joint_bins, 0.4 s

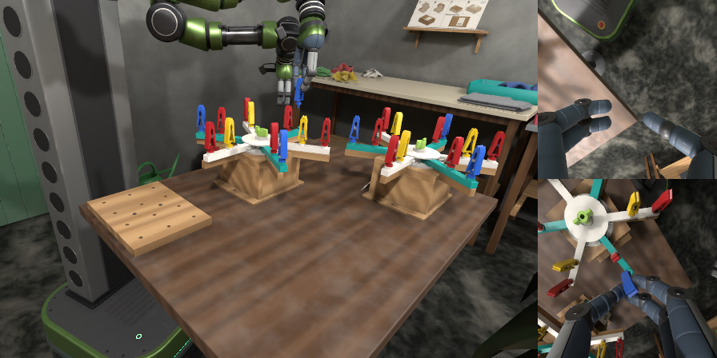R joints -54 36 63 -36 -107 -86, 460 211 221, -9 3 -100, -65 76 8, 0, tips 0 -8 145, 12 14 147, -12 3 145. L joints 32 -13 107 -40 -91 -95, 304 442 106, 0 0 -100, -47 88 0, 37, tips 0 28 130, 12 -27 131, -12 -26 131. Torso joints 733. Base. Camera 770 -590 354, -40 82 -42, 89 46 5

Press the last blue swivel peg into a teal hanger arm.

128 136 97 131 146 141 0 128 128 128 128 128 128 128 128 128 128 128 128 128 128 128 76 128 128 128 128 128 128 128 128 128 128 128 128 128
